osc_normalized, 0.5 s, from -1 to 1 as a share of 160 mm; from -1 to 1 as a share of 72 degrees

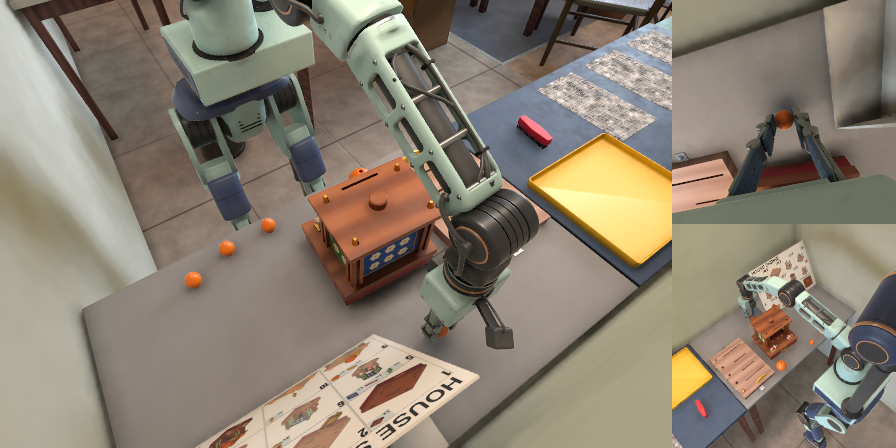R 702 37 25, 0 0 -100, 0 -100 0, 30. Base. Camera 804 -210 629, -50 29 -81, 54 84 -4

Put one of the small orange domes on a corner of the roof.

[-0.177, 0.085, 0.652, 0.000, 0.000, 0.000, 1.00, 0.000, 0.000, 0.000]
